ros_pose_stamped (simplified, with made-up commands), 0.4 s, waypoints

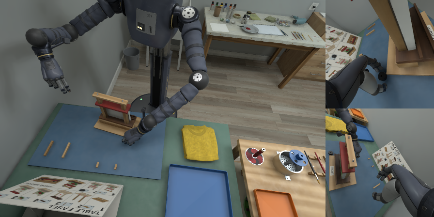R 608 -173 340, 0 0 -100, 57 82 0, 44, tips 15 17 125, 24 76 126, 7 76 125, -10 40 66, -22 39 60. L 587 162 37, 0 0 -100, -64 77 0, 44, tips 15 -17 124, 24 -76 125, 6 -76 125, -10 -40 66, -22 -39 60. Base. Camera 920 458 922, -57 -22 -80, -43 90 6
right_pose: {position: {x: 0.6083, y: -0.1731, z: 0.3397}, orientation: {x: -0.296, y: -0.955, z: 0.000, w: 0.000}}
right_gripper: {position: 0.0437}
right_thumb: {thumb_x: 0.0148, thumb_y: 0.0174, thumb_z: 0.1248}
right_index: {index_x: 0.0239, index_y: 0.0760, index_z: 0.1256}
right_middle: {middle_x: 0.0067, middle_y: 0.0760, middle_z: 0.1250}
right_ring: {ring_x: -0.0096, ring_y: 0.0400, ring_z: 0.0663}
right_little: {little_x: -0.0217, little_y: 0.0395, little_z: 0.0597}
left_pose: {position: {x: 0.5866, y: 0.1623, z: 0.0375}, orientation: {x: 0.340, y: -0.940, z: 0.001, w: 0.002}}
left_gripper: {position: 0.0437}
left_thumb: {thumb_x: 0.0148, thumb_y: -0.0173, thumb_z: 0.1242}
left_index: {index_x: 0.0240, index_y: -0.0760, index_z: 0.1253}
left_middle: {middle_x: 0.0062, middle_y: -0.0760, middle_z: 0.1253}
left_ring: {ring_x: -0.0102, ring_y: -0.0399, ring_z: 0.0660}
left_little: {little_x: -0.0217, little_y: -0.0387, little_z: 0.0597}
base: {forward: 0.0000, left: 0.0000, turn_left: 0.000}

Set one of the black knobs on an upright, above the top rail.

right_pose: {position: {x: 0.6079, y: -0.1732, z: 0.3399}, orientation: {x: -0.296, y: -0.955, z: 0.000, w: 0.000}}
right_gripper: {position: 0.0442}
right_thumb: {thumb_x: 0.0147, thumb_y: 0.0175, thumb_z: 0.1248}
right_index: {index_x: 0.0239, index_y: 0.0765, index_z: 0.1256}
right_middle: {middle_x: 0.0066, middle_y: 0.0761, middle_z: 0.1250}
right_ring: {ring_x: -0.0096, ring_y: 0.0399, ring_z: 0.0663}
right_little: {little_x: -0.0216, little_y: 0.0395, little_z: 0.0597}
left_pose: {position: {x: 0.5859, y: 0.1620, z: 0.0308}, orientation: {x: 0.340, y: -0.940, z: 0.001, w: 0.001}}
left_thumb: {thumb_x: 0.0149, thumb_y: -0.0170, thumb_z: 0.1242}
left_index: {index_x: 0.0236, index_y: -0.0764, index_z: 0.1252}
left_middle: {middle_x: 0.0061, middle_y: -0.0765, middle_z: 0.1252}
left_ring: {ring_x: -0.0103, ring_y: -0.0401, ring_z: 0.0656}
left_little: {little_x: -0.0215, little_y: -0.0386, little_z: 0.0597}
